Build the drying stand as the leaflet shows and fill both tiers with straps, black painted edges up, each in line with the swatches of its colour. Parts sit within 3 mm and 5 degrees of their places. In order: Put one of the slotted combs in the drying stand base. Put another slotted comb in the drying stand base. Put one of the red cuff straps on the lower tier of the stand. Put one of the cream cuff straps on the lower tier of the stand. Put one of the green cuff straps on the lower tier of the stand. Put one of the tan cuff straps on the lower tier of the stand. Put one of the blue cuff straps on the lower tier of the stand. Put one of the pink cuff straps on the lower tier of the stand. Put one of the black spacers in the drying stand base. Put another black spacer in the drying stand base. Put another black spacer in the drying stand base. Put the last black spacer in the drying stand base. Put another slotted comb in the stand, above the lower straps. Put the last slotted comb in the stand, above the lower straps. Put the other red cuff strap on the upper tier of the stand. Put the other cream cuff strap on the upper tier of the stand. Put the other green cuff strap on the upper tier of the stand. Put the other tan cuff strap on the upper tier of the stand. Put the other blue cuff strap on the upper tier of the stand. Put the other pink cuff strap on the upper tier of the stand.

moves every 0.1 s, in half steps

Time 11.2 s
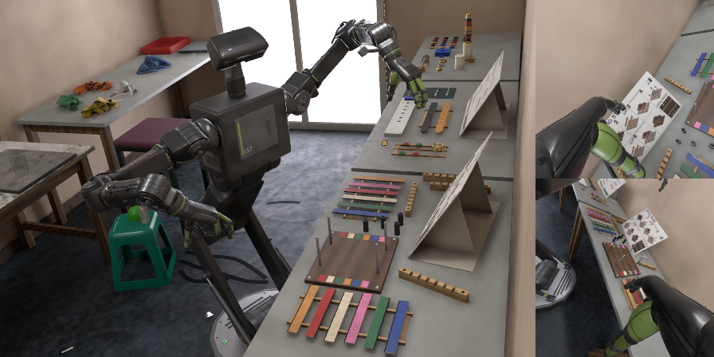C527 R432701574500600499595500533096t515488623i524605624m506606625r490541566l479539560e356674609 L589656667500600500436500577096t515512623i524395624m506394625r490460566l478461559e562621761

B500505481
hold
hold
hold
hold
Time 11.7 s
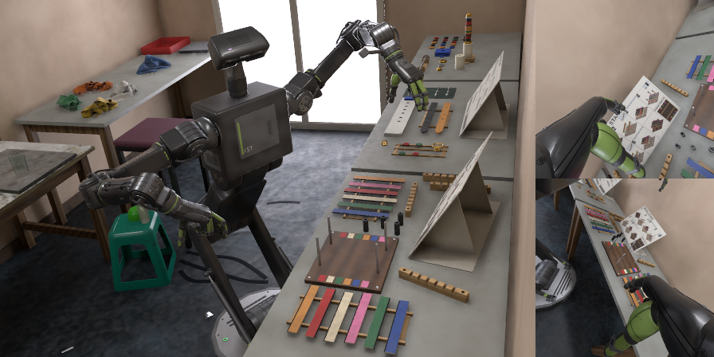C527 R429701576500600500596500530096t515488623i524605624m506606625r490541566l479539560e354674613 L588656663500600500439500579096t515512623i524395624m506394625r490460566l478461559e565621758

hold
hold
L506512512500492502500t500491501i500512501m500509500
L509528522500482502500t500488501i500515501m500512500
L513544534500474502500t500486501i500513500m500512500
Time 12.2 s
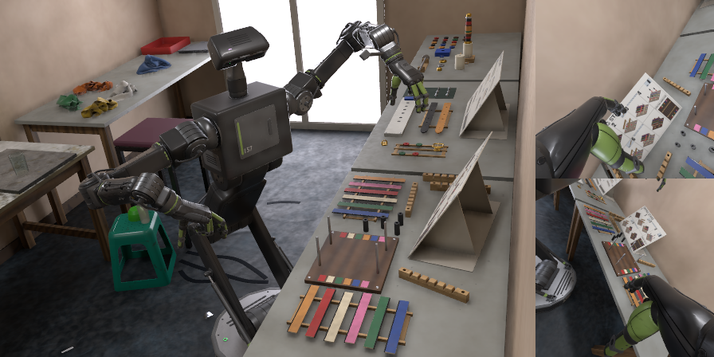C527 R429701576500600500596500530096t515488623i524605624m506606625r490541566l479539560e354674613 L589659665499600500434499575086t515504624i524406626m506402625r490460566l478461559e565623759

L517552543500468504500t500488500i500511500m500512500
L518558549500464504500t500487500i500512500m500512500
L518560549500464504500t500488500i500512500m500512500
L519560547500464504500t500489500i500506500m500512500
L521560547500462504500t500497500i500505500m500505500
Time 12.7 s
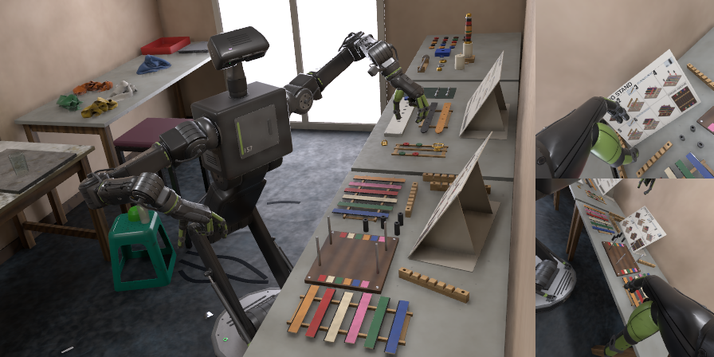C527 R429701576500600500596500530096t515488623i524605624m506606625r490541566l479539560e354674613 L594675678495600498414497551049t515485624i524423625m506420625r490460566l478461559e567635767

L521560547500462504500t500498500m500505500
L521558547500464504500t500497500
L519550539502470504500t500497500i500502500e516590507
L517540531502476504500t501486498i499508499m500507498r500499498l501499498
L517538529502476502500t500499500i500500499m501500500r500500499l501500500e517636479
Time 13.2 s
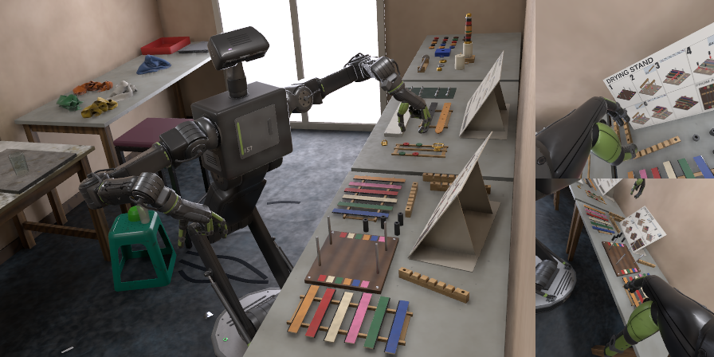C527 R429701576500600500596500530096t515488623i524605624m506606625r490541566l479539560e354674613 L598689688492600496403493522037t515479624i523428625m506427625r490460566l478461559e571659770

L521544533500472502500i500498500e503618482
L525556541502466504500m500497501r500500501e490578496
L529558543502464506500e486546508
L533556541502464504500e483528517
L535556539502464504500e485510520
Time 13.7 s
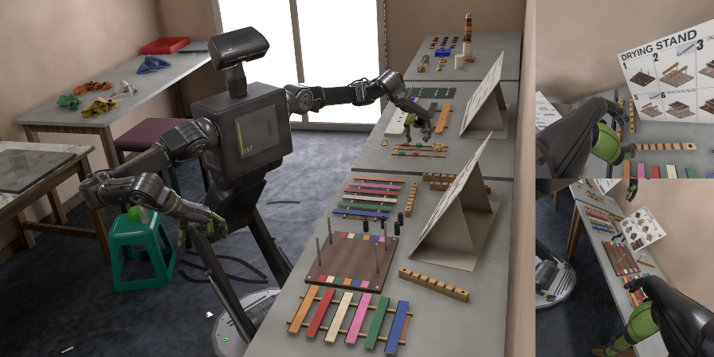C527 R429701576500600499596500530096t515488623i524605624m506606625r490541566l479539560e354674613 L605703698490599493401490492040t515481624i523426625m506426625r490460566l479461559e569681769

L537556537500464504500e488510514
L539556535500464504500
L541556533500462504500
L543554531500462504500
L545554529500464504500
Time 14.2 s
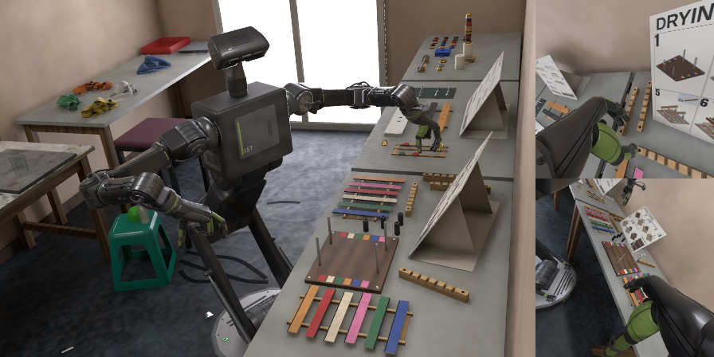C527 R429701576500600499596500530096t515488623i524605624m506606625r490541566l479539560e354674613 L616718707489599489410486459040t515481624i523426625m506426625r490460566l479461559e567684770

L547554530500464504500
L547552530500464504500
L547552528500464504500
L547554528500462504500
L549554528500462504500
